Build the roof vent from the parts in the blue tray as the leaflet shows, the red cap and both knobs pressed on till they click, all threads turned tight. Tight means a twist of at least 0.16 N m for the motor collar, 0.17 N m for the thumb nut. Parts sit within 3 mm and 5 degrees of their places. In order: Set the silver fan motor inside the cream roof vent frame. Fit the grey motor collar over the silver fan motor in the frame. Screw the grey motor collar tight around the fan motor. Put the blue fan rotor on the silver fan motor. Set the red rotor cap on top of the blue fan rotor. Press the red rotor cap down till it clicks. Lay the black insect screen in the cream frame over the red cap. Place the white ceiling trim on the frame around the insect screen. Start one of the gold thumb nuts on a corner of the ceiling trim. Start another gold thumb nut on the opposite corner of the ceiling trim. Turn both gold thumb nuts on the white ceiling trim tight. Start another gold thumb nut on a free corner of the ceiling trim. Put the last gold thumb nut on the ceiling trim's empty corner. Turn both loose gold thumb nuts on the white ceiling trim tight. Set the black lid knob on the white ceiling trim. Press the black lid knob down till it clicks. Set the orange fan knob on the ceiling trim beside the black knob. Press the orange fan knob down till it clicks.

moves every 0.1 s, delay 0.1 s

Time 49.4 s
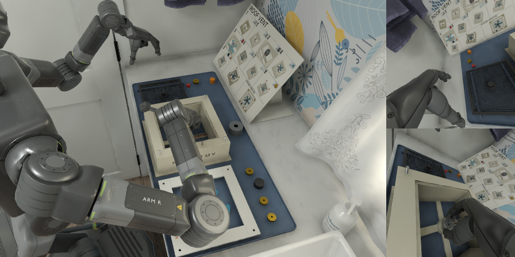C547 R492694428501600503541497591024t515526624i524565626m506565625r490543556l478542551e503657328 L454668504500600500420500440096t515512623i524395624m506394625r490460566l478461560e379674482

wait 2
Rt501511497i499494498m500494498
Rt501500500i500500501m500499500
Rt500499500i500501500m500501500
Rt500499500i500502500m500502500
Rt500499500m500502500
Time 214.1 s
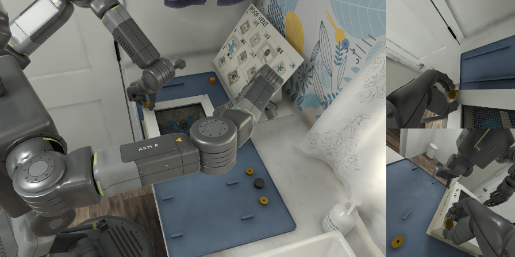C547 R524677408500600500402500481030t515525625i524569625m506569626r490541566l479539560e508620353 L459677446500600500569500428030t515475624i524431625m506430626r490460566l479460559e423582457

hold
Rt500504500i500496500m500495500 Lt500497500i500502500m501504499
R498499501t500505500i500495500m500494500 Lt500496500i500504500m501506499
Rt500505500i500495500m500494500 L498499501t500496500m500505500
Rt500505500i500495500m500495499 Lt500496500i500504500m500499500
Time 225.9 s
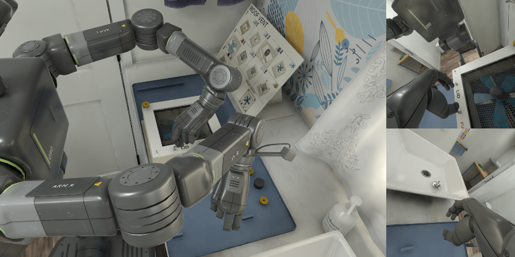C547 R522669338500600500472500404032t515523624i524570626m506570625r490540566l479539559e479598308 L498671400499600500578500562038t515480624i523426626m506426625r490460566l478461560e464616465

L525501496500462499500e494500512
L524502496499462500500e494499512
L524498495499462499500
L523502495500462500500
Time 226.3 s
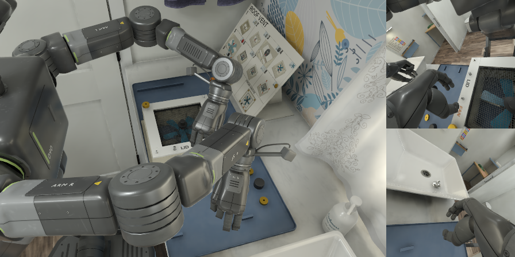C547 R522669338500600500472500404032t515523624i524570626m506570625r490540566l479539559e479598308 L509671399500600500535501594038t515480624i523426626m506426625r490460566l478461560e461615470

L524501495500462500500
L524500495500462499500e496487504
L524500495500461499500e498481499
L524501494500461499500e500477493
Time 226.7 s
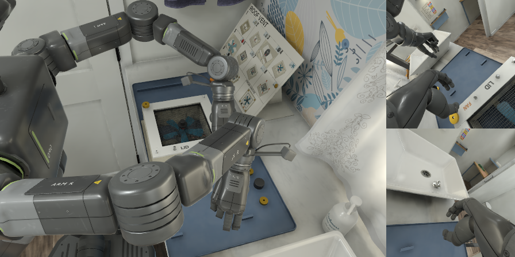C547 R522669338500600500472500404032t515523624i524570626m506570625r490540566l479539559e479599308 L519672397500600500482500598038t515480624i523426626m506426625r490460566l478461560e460610471

L524503494500462500500e502472485
L523506494501462500500
L523516495501462500500
L523524494501463499500
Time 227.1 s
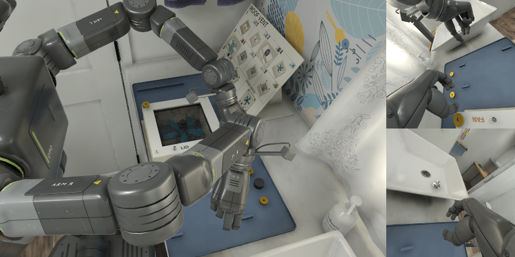C547 R522669338500600500472500404032t515523624i524570626m506570625r490540566l479539559e479598308 L529674395499600500433500574038t515480624i523426626m506426625r490460566l478461560e461598462

L522527495501465499500e510474438
L521526496501466499500e509483434
L520525497501468499500e510501446
L519523496500470499500e511517463
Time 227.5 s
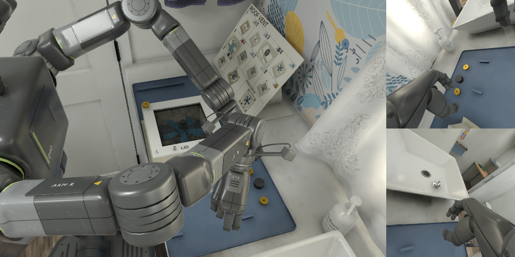C547 R522669337500600500472500404032t515523624i524570626m506570625r490540566l479539559e479599308 L539685393499600500406499534038t515480624i523426626m506426625r490460566l478461560e465592439

L515519497500476499500e510523479
L510514499501483499500e508522488
L505507500501490500500e504514495
L501502501500495500500
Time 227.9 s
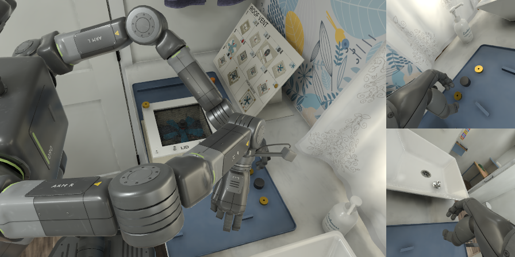C547 R523669337500600500472500404032t515523624i524570626m506570625r490540566l479539559e479599308 L545692392500600500400500504038t515480624i523426626m506426625r490460566l478461560e468600433

L499499500
hold
hold
hold
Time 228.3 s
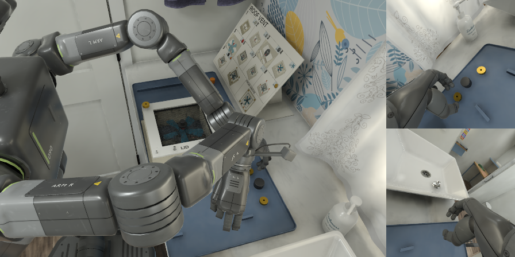C547 R522669337500600500472500404032t515523624i524570626m506570625r490540566l479539559e479598308 L545693392500600500400500501038t515480624i523426626m506426625r490460566l478461560e469600433

hold
L499499501
hold
L499499501
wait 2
L499507501e503510502
L498515501500501500500e504517506
L498518501e505522508
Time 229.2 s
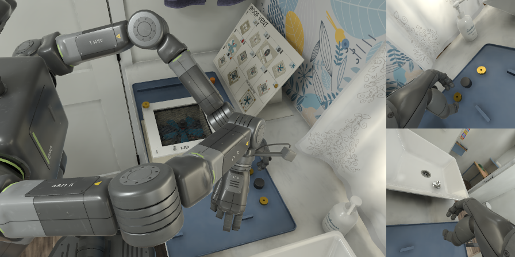C547 R522669337500600500472500404032t515523624i524570626m506570625r490540566l479539559e479598308 L545695392500600500400500502038t515480624i523426626m506426625r490460566l478461560e469603434

L499515502e504518505
L499508501e502509500
Le501503498
hold
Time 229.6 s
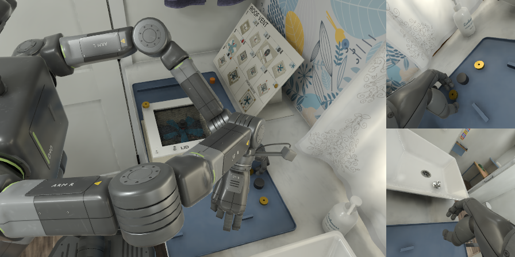C547 R522669338500600500472500404032t515523624i524570626m506570625r490540566l479539559e479598308 L545700392500600500400500502038t515480624i523427625m506426625r490460566l478461560e470607435

hold
hold
Lt500495500i500505500m500504500
hold
Li500505500m500504500
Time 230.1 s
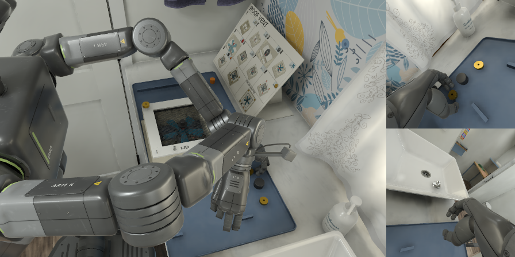C547 R522669337500600500472500404032t515523624i524570626m506570625r490540566l479539559e479598308 L545700392500600500400500502033t515477624i523429626m506429625r490460566l478461560e470607435

Lt500497500i500505500m500504500
Lt500497500i500505500m500504500
Lt500497500i500506500m500504500
Lt500497500i500506500m500504500
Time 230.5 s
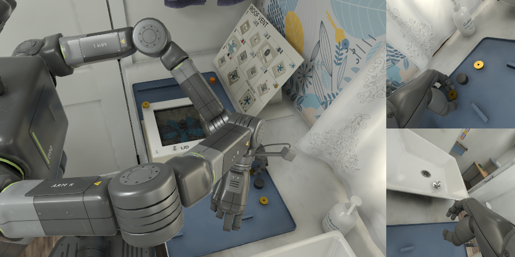C547 R522669337500600500472500404032t515523624i524570626m506570625r490540566l479539559e479598308 L545700392500600500400500502024t515473624i523436626m506434625r490460566l478461560e470607435

Lt500497500i500506499m500504500
Lt500501500i500500499m500504500
Lm500504500
Lm500504500
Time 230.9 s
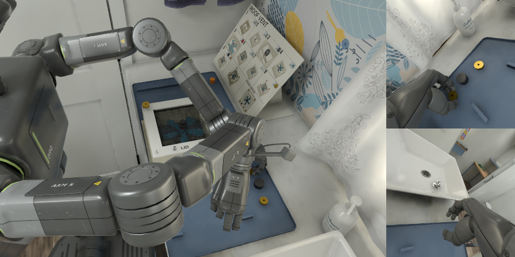C547 R522669337500600500472500404032t515523624i524570626m506570625r490540566l479539559e479598308 L545700392500600500400500502020t514474624i524438625m506439625r490460566l478461560e470607435

Lm500505500
Lt501496499m500500499
Lt501491498i500502499m500501498r500500498l501500498
L498494501t500492499i500502500m500500499r500500497e500502506
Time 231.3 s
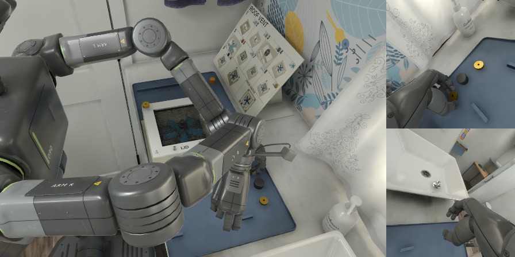C547 R522669337500600500472500404032t515523624i524570626m506570625r490540566l479539559e479598308 L545700392500600500400500502019t515473624i523438625m506440625r490460566l478461560e470607435

L498486502t500495499m500502499r500500497l501500497e499499511
L495474508t500495499i499503499m500504499r500500497e496493523
L490462518500499500500t500494499i499504499r500500497l500500498e492488537
L485455527t500493499r500500497l500500498e487490551
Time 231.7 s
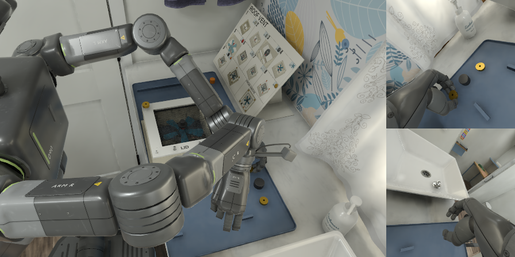C547 R523669337500600500472500404032t515523624i524570626m506570625r490540566l479539559e479598308 L544693394500600500400500502018t515472624i523438625m506440625r490460562l479461556e468604444

L483451533500499500500t500492498m500504498r500500497l501499498e484486549
L480456538500498500500t500490498i500505499m500505498r500499497l501499498
L477465542t501489497i499505498l500499498
L473478548500498500500l500500498
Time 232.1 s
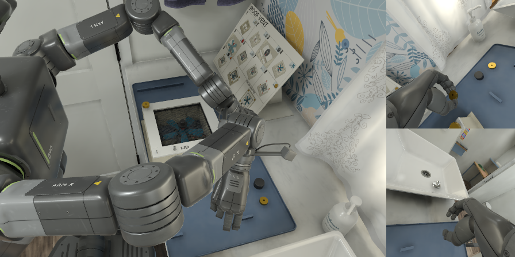C547 R522669338500600500472500404032t515523624i524570626m506570625r490540566l479539559e479598308 L537675408501600500400501500017t515471624i524438625m507440625r490459558l479460553e460597464

L472489552t501487497i499507498m499507498r499499498l500499498e469499550
L471495555500498501500e467507550
L471497555500498501500r500499499l500499499e464507546
L471496555500498500500e460511545
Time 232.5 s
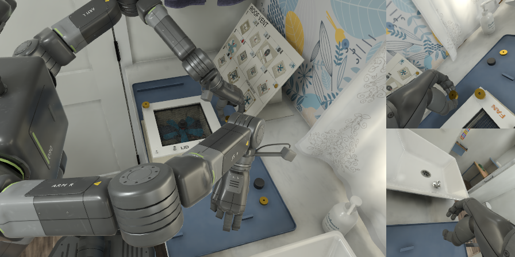C547 R522669338500600500472500404032t515523624i524570626m506570625r490540566l479539559e479599308 L526671429500600500400500497016t515471624i524439625m506441625r490458556l479459551e445597485

L470497554500498500500t501489497i499506498m500505497r500498499e457516543
L472497551500498501500t501491498i499505499m500504498
L476498545501498501500
L482501533m500505498
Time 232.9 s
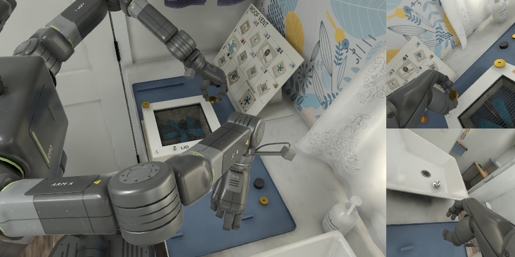C547 R522669338500600500472500404032t515523624i524570626m506570625r490540566l479539559e479598308 L514670451500600500400500494017t515471624i524438625m506441625r490457556l478458551e428603500

L488505520
L494505510
L497503503
hold
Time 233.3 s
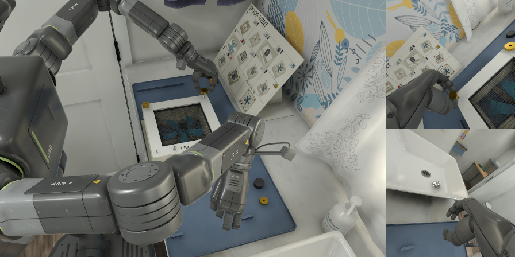C547 R522669338500600500472500404032t515523624i524570626m506570625r490540566l479539559e479599308 L510672459500600500400500494017t515471625i524439626m506441625r490457556l478458551e423606503

hold
hold
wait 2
L500498497
hold
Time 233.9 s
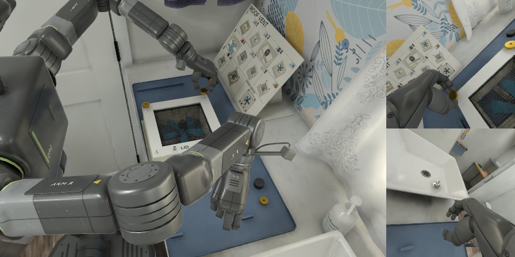C547 R522669338500600500472500404032t515523624i524570626m506570625r490540566l479539559e479599308 L510672459500600500400500494017t515471625i524439626m506441625r490457556l478458551e423606503

L499498498
hold
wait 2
L499500500497500499500
L500502501494500499500t500491498i499505498m500504499
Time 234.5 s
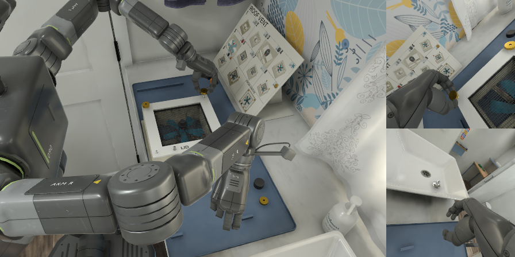C547 R522669338500600500472500404032t515523624i524570626m506570625r490540566l479539559e479599308 L510672459500600500400500494017t515471625i524439626m506441625r490457556l478458551e422606503

L499505501
L499506500498500500500
L499507499
L500507499
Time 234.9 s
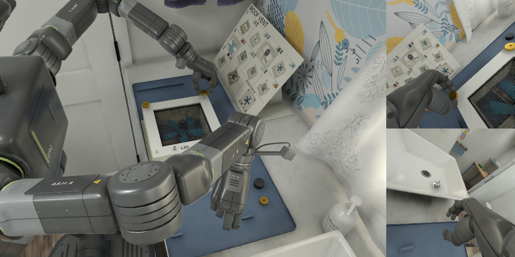C547 R522669338500600500472500404032t515523624i524570626m506570625r490540566l479539559e479599308 L510674460500600494400500494017t514472625i523439625m506441626r490457556l478458551e422608504

L499504499
hold
hold
L499499499500514500500
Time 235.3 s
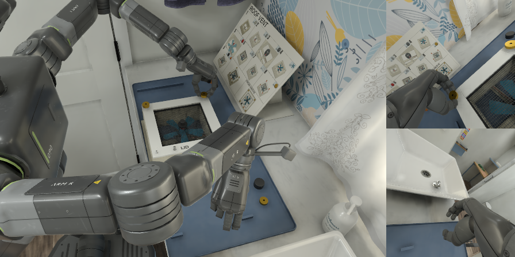C547 R522669338500600500472500404032t515523624i524570626m506570625r490540566l479539559e479599308 L510676459501600494400500494017t514471625i523439625m506441626r490457556l478458551e422608504

L499499498500528500500
L499499498500535500500
L500499498500536499500t501489497i499506498m500505498e501516502
L500499498500536499500t501487496i499507498m500506497e503524502
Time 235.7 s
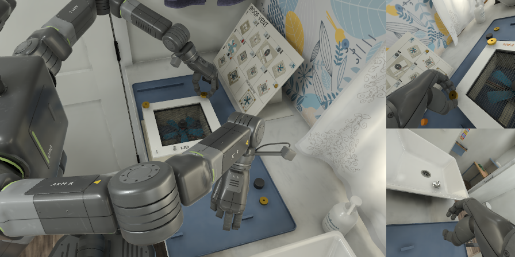C547 R522669338500600500472500404032t515523624i524570626m506570625r490540566l479539559e479599308 L510676459498600495405500530017t515471625i523438625m506441626r490457556l478458551e421612505

Re500501500 L499499498500539499500t501489497i499506498m500505498e510529499
Re500500500 L499499497500542500500t500490497m500504498e517527494
L499499497500547500500t500491498
L498499497500551500500
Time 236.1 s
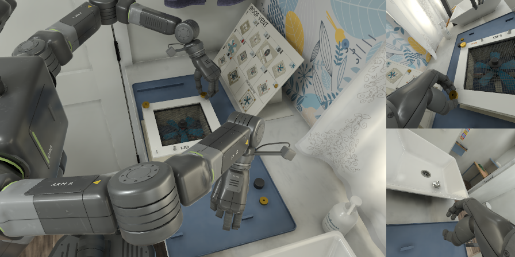C547 R522669338500600500472500404032t515523624i524570626m506570625r490540566l479539559e479599308 L510676459496600496435500576017t515471624i523438625m506441625r490457556l478458551e427622503

L498499497500554499500i499505499
L498499497500556499500
L497499497500556500500e547500462
L497499497501556500500t501489497i500506498
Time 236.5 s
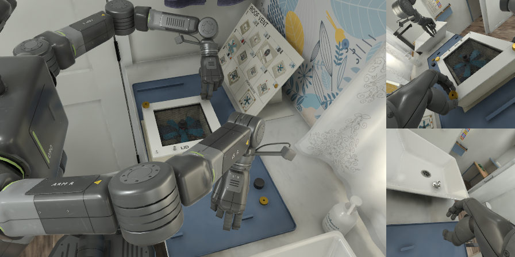C547 R522669338500600500472500404032t515523624i524570626m506570625r490540566l479539559e479599308 L510676459495600499505501600017t515472625i523439625m506441625r490457556l478458551e444625492

L497499498501556500500t501487496m499505498e540494456
L496499498501556500500t501486496i499506498
L496498499502556499500e529491462
L497499499502556499500e521483467
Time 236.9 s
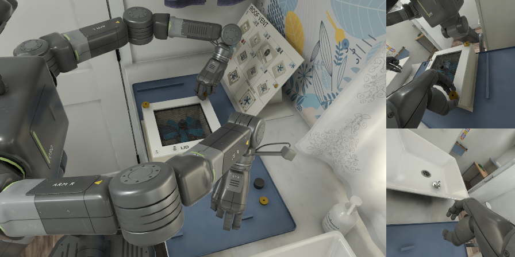C547 R522669338500600500472500404032t515523624i524570626m506570625r490540566l479539559e479599308 L510676458497600502574501567016t515472624i524440625m506442625r490457556l478458551e458622476

L497498499502553500500e516477472
L497498500502546500500e510479482
L497498500501533500500
L498499500501517500500t499485496m500502499
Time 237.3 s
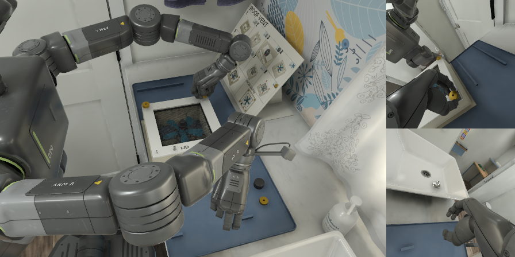C547 R522669338500600500472500404032t515523624i524570626m506570625r490540566l479539559e479598308 L509676458500600505600500505016t516472624i523439625m506443624r490457556l478458551e462615469

hold
hold
hold
R503503503500495500500t500497501i499503500m500503500
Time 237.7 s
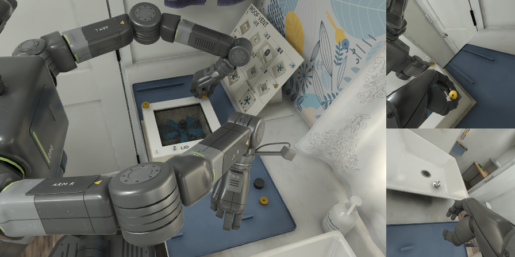C547 R522669338500600500472500404032t515523624i524570626m506570625r490540566l479539559e479598308 L509676458500600505600501496016t515472624i523439625m506442625r490457556l478458551e462615468

R509507508500490500500
R516513516500482500500t500498500
R523517521500476500500
R528522527500470499500
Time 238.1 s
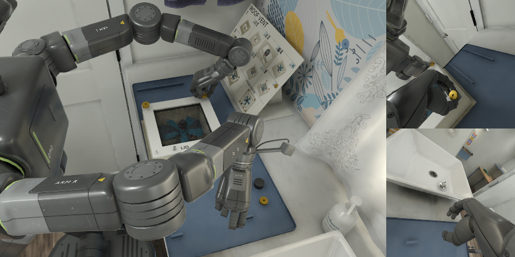C547 R527673343499600500490500401038t515521625i523573626m506573625r490540566l479539559e481602314 L509676458500600505600501496016t515472624i523439625m506442625r490457556l478458551e462615468

R532525530501467499500
R533526531501465499500
R533526530500464499500e505529518 Lt498486496
R531524528500467499500e503532514
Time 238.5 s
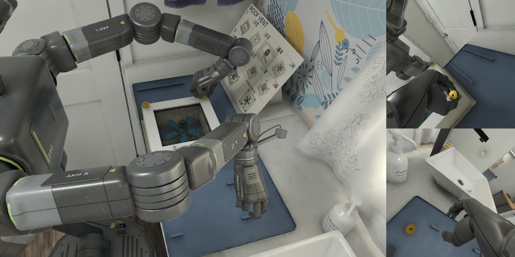C547 R541683355499600500535500406038t515521624i523573626m506573625r490540566l479539559e482611323 L509676458500600505600501496016t515472624i523439625m506442625r490457556l478458551e462615468

R527521524501471499500
R520515518501478499500
R513510512500485499500
R506504506500492499500
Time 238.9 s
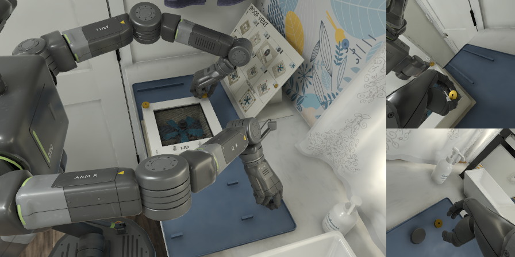C547 R551692365499600500566500425038t515521624i523573626m506573625r490540566l479539559e483619327 L509676459500600505600501496016t514472624i523439625m506442625r490457556l478458551e462614468

hold
hold
R499499498
hold
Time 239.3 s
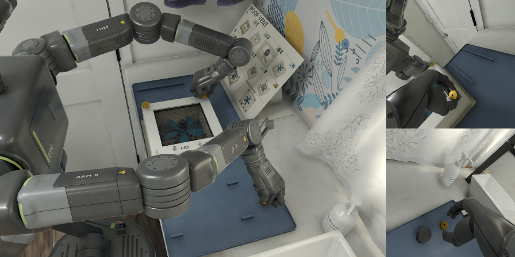C547 R552693366500600499570500429038t515521624i523573626m506573625r490540566l479539559e483619328 L509676459500600505600501496016t514472624i523439625m506442625r490457556l478458551e462614468

R499504498
R499512497501501500500
R498517497
R498516498
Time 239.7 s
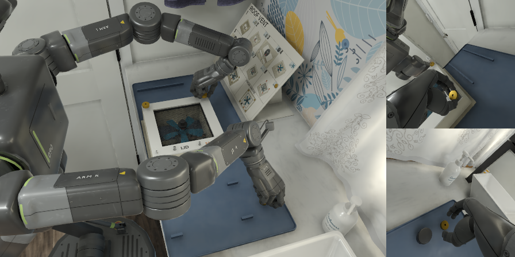C547 R552696365500600500569500428038t515521624i523573626m506573625r490540566l479540559e483622328 L509676459500600505600501496016t514472624i523439625m506442625r490457556l478458551e462614468

R499511499
hold
R499500498
Ri501500500
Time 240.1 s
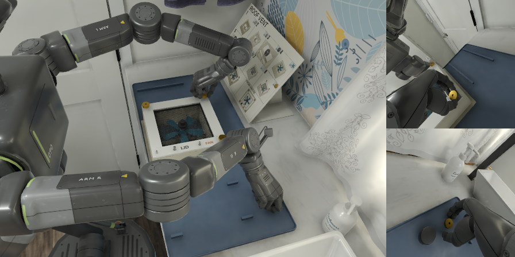C547 R552700365500600500569500428038t515521624i523573626m506573625r490540566l479539559e483624328 L509676459500600505600501496016t514472624i523439625m506442625r490457556l478458551e462614468

hold
Rt500503500i500497500m500497500
Rt500505500i500494500m500495500
Rm500495500
Rt500504500i500494500m500495500
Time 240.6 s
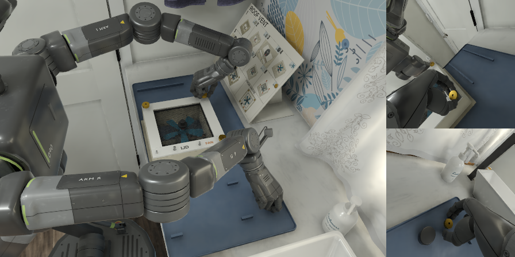C547 R552700365500600500569500428030t515524624i524569626m506570625r490540566l479539559e483624328 L509676459500600505600501496016t514472624i523439625m506442625r490457556l478458551e462614468

Rt500503500i500494500m500495500
Rt500504500i500494500m500495500
Rt500504500i500493500m500495500
Rt500504500i500493500m500495500
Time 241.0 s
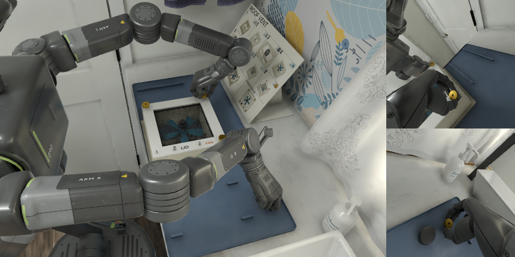C547 R552700365500600500569500428020t515528624i524563626m506564625r490540566l479540559e483624328 L509676459500600505600501496016t514472624i523439625m506442625r490457556l478458551e462614468

Rt500501500i500498499m500499500
Rt500506498i499497498m500498498r500500499
Rt501512497i499496498m500496498r500500497l500500497
Rt501514496i499494498m500495498 Lt500486497i499507498m501502500
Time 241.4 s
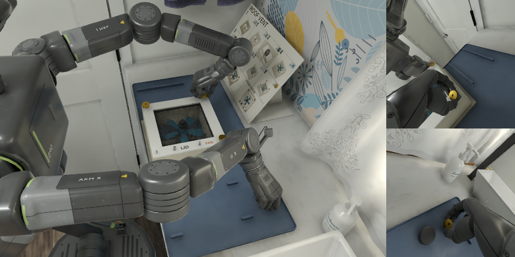C547 R552700365500600500569500428018t515528624i524561625m506562625r490540565l479540559e483624328 L509676459500600505600501496016t514472624i523439625m506442625r490457556l478458551e462614468

R498498499r500500497
R497490499500498500500i498493498m500493498r500500497l501500498
R495482500500494500500r500500497l501501498
R488479503500484499500m499493497r500500497l500501498
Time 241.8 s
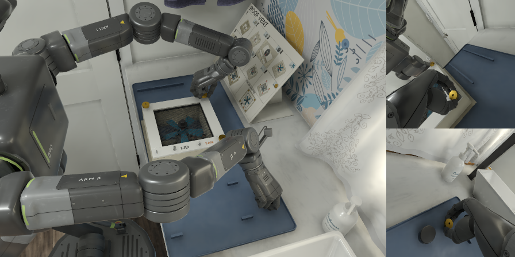C547 R552698365500600500571500429017t515530624i524561625m507562626r490540561l479540556e483622326 L509676458499600505600501496016t514471625i524439625m507441625r490457556l478458551e462614468

R480483506500474500500
R475486507500468500500r500501497l500500498
R474488508501466500500
R473489509501464500500t502513497i499493498l500501498
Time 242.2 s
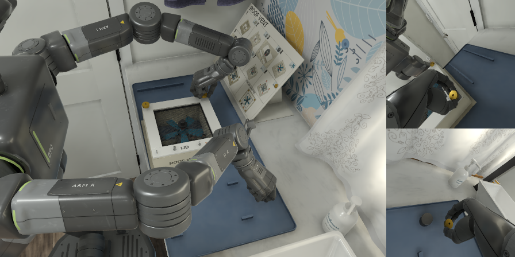C547 R544692368500600500591500459017t515530624i524560625m506562625r491540558l479541553e483614312 L509676458500600505600501496016t514472625i524439625m507441625r490457556l478458551e462614468

R473490509500463500500
R473490508500464500500r499501499l500501499
R473490508500464500500 Lt501486496m499503499
R473489509501465500500e492491476
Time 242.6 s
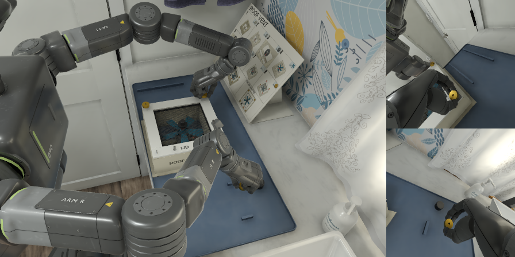C547 R533688372501600500599499510017t516530624i524560626m506562625r490541557l478542552e480610299 L509676458500600505600501496016t514472625i524439625m507441625r490457556l478458551e462614468

R473489509501464500500t501513496r500502499l500500499
R473489509500464500500
R473490508500464500500
R473490509500464501500
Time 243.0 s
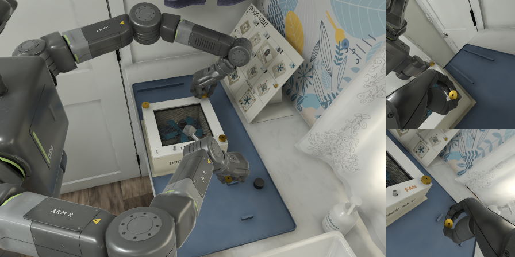C547 R522684376501600500582499558017t516530624i524560626m506562625r490543556l478542551e477607291 L509676458500600505600501496016t514471625i524439625m506442625r490457556l478458551e462615468

R473490509500464501500e496494493
R473489509500464500500
R473490509500464500500
R473491509500464500500
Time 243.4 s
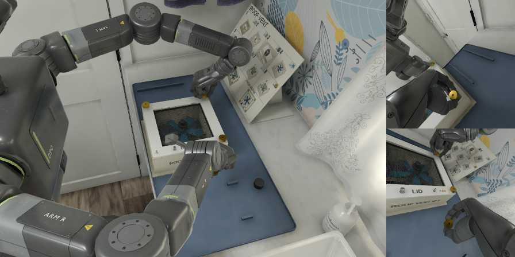C547 R512680380501600500544500590017t516530624i524560626m506562625r490543556l478542551e476607288 L509676458500600505600501496016t514471625i524439625m506442625r490457556l478458551e462615468

R473490509500463500500
R473490508500463500500
R472490509500463500500t500513497e507516511
R472490509500463500500e507513515
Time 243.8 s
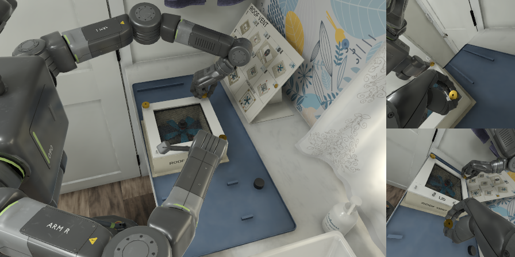C547 R501677384500600500494500600017t516530624i524560626m506562625r490543556l478542551e477615290 L509676458500600505600501496016t514471625i524439625m506442625r490457556l478458551e462615468

R473489509500464500500e508511520
R473490509500464500500e508508523
R473491509500464500500e509506529
R473491510500463500500e508504531
